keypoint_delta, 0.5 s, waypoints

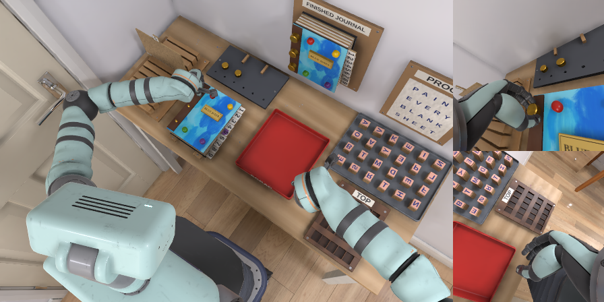R 71 862 228, -39 71 59, 39 71 -59, 19, tips 12 24 104, 20 55 105, 5 56 105. L -206 964 596, 0 100 -1, 4 -1 -100, 20, tips 12 -23 104, 21 -55 105, 5 -55 105. Base. Camera 1029, -12 92 36, 99 12 0

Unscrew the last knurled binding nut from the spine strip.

R500500500498497503501503498t500500500i500501500m500500500 L500500500456500518540500485t500503500i500496500m500497500 B500500500
